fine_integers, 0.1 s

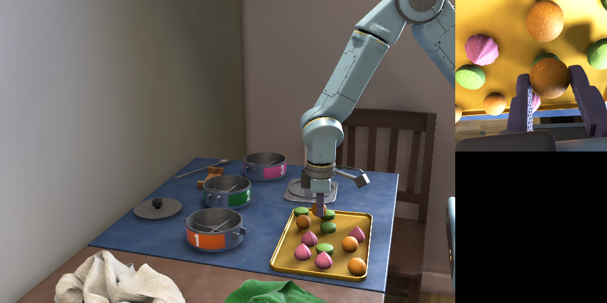R 468 150 64, 0 0 -100, 14 -99 0, 34. Camera 290 1201 566, 34 -89 -32, -94 -34 -4
46808,15001,6424,31322,2208,-18,3444

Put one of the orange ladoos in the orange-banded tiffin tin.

51503,17202,7224,31179,3708,-17,3399
